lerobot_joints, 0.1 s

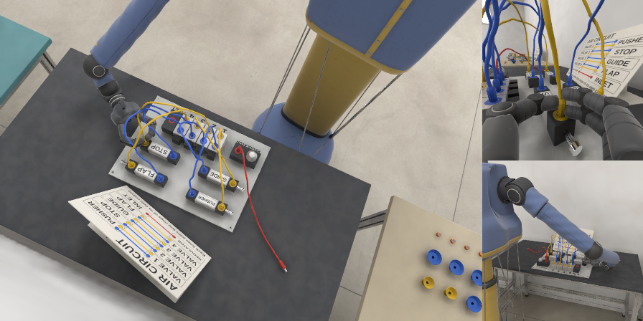R joints 19 50 -30 57 -64 58 90, 712 -470 74, 37 93 -7, 93 -37 -1, 4, tips 0 -17 159, 15 7 160, -15 13 159. Torso joints 924. Base. Camera 977 -18 1251, -33 -9 -94, -53 84 10
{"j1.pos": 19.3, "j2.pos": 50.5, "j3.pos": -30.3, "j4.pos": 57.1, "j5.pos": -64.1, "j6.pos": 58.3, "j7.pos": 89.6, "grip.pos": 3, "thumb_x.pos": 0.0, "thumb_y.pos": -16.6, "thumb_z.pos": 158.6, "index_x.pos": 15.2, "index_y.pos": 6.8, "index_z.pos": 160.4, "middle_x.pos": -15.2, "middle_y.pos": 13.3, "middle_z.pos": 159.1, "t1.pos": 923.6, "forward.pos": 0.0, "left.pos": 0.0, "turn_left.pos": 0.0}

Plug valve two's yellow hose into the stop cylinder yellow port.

{"j1.pos": 19.6, "j2.pos": 50.4, "j3.pos": -30.9, "j4.pos": 56.7, "j5.pos": -64.2, "j6.pos": 58.7, "j7.pos": 89.2, "grip.pos": 0, "thumb_x.pos": 0.0, "thumb_y.pos": -1.6, "thumb_z.pos": 150.1, "index_x.pos": 15.2, "index_y.pos": -6.7, "index_z.pos": 152.9, "middle_x.pos": -15.2, "middle_y.pos": 2.8, "middle_z.pos": 154.1, "t1.pos": 924.0, "forward.pos": 0.0, "left.pos": 0.0, "turn_left.pos": 0.0}
